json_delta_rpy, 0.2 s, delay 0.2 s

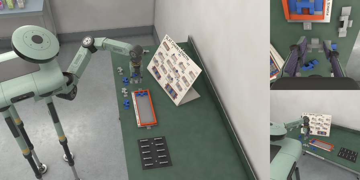R 697 -75 951, 0 0 -100, -95 30 0, 42. Base. Camera 70 -1339 2349, 30 61 -73, 90 -44 -1

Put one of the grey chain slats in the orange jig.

{"arm": {"position": {"x": -7.6, "y": -45.3, "z": -0.7}, "rotation": {"roll": 0.2, "pitch": 0.0, "yaw": -0.2}, "grip": 0.29}}
